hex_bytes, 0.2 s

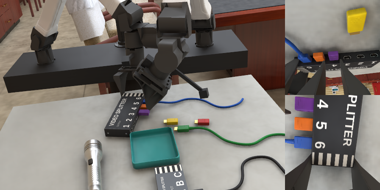R -83 494 934, -5 98 -21, -98 -1 22, 70. L -29 472 836, -65 75 14, -20 0 -98, 27. Camera 513, -5 47 88, 99 11 0

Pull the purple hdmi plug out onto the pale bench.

8008008008008008003468048008157F87FD801A44
